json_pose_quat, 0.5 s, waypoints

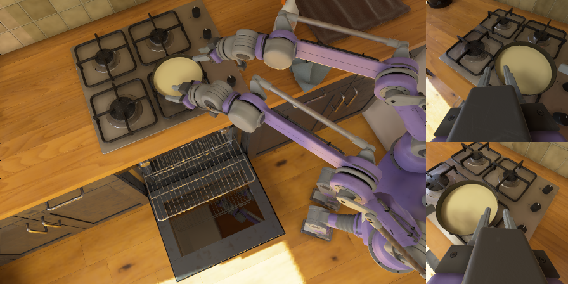R 752 -155 1043, 73 -10 -68, -18 -98 -4, 30. L 779 14 1042, 77 -13 -62, -13 -99 5, 29. Camera 410 410 1960, 18 -29 -94, -92 -38 -6
{"right": {"position": [0.752, -0.155, 1.043], "rotation": [0.019, 0.912, -0.088, 0.399], "gripper": 0.030}, "left": {"position": [0.779, 0.014, 1.042], "rotation": [0.049, 0.900, -0.046, 0.430], "gripper": 0.029}}

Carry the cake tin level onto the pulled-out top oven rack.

{"right": {"position": [0.760, -0.156, 1.040], "rotation": [0.032, 0.908, -0.068, 0.411]}, "left": {"position": [0.786, 0.013, 1.040], "rotation": [0.033, 0.892, -0.069, 0.446]}}
